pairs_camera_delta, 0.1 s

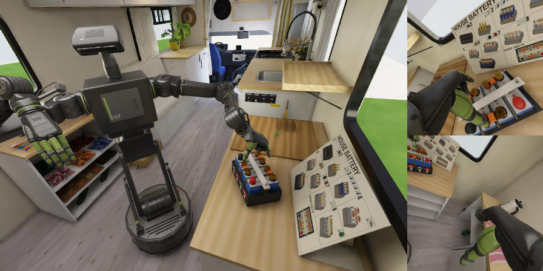R -444 53 588, 6 83 56, 75 33 -57, 96, tips 15 -12 123, 21 106 124, 4 106 125, -13 107 122, -28 104 102. L 235 93 811, 5 84 54, -99 13 -11, 69, tips 15 10 124, 17 -104 124, 6 -44 80, -10 -40 66, -21 -39 60. Base. Camera 726, -7 -83 -56

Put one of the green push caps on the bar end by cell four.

R: thumb thumb_x=+0 thumb_y=+0 thumb_z=+0 | L: position x=+0 y=+0 z=+0 grip=+3 thumb thumb_x=+0 thumb_y=+2 thumb_z=+0 index index_x=-1 index_y=-1 index_z=+0 middle middle_x=+0 middle_y=+1 middle_z=-6 ring ring_x=+0 ring_y=+0 ring_z=+0 little little_x=+0 little_y=+0 little_z=+0 | base forward=+0 left=+0 turn_left=+0.0
